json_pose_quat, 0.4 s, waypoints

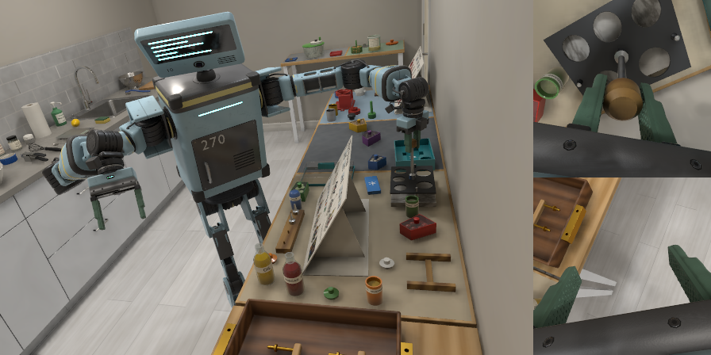R 517 -438 1200, 63 -13 -77, -19 -98 1, 90. L 490 536 1049, -3 0 -100, -13 99 1, 31. Base. Camera 1475 -411 1682, -83 33 -45, 44 88 -17
{"right": {"position": [0.517, -0.438, 1.200], "rotation": [0.039, 0.936, -0.086, 0.339], "gripper": 0.090}, "left": {"position": [0.490, 0.536, 1.049], "rotation": [0.017, 0.067, -0.998, -0.001], "gripper": 0.031}, "base": [0.000, 0.000, 0.000]}

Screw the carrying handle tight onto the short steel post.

{"right": {"position": [0.518, -0.438, 1.199]}, "left": {"position": [0.491, 0.535, 1.048], "rotation": [0.016, 0.363, -0.932, -0.006], "gripper": 0.043}}
